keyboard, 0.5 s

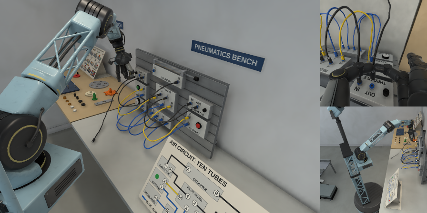R -175 489 1231, 31 95 -11, -58 28 76, 0, tips 0 -12 159, 30 99 175, 0 9 161, -30 95 176. Base. Camera 769, 3 49 87, 100 -5 0

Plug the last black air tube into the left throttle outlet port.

> d6 r4 w6
